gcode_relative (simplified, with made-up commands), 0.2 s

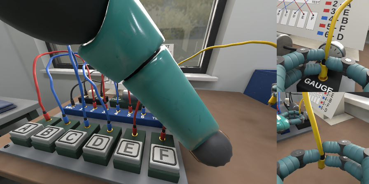R 439 -379 144, 64 70 -32, 75 -66 5, 2, tips 0 -11 129, 12 6 130, -12 9 130. L 557 -90 71, 98 19 -6, 19 -98 3, 2, tips 0 12 129, 12 -5 131, -12 -9 130. Base. Head 0 23. Camera 200 0 251, 92 0 -39, 0 -100 0

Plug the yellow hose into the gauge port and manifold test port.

T1 G91 G1 X0.0 Y0.0 Z0.0 A0.0 B0.0 C0.0 S0.0
T2 G91 G1 X-0.2 Y-0.5 Z2.9 A0.0 B0.0 C0.0 S0.0
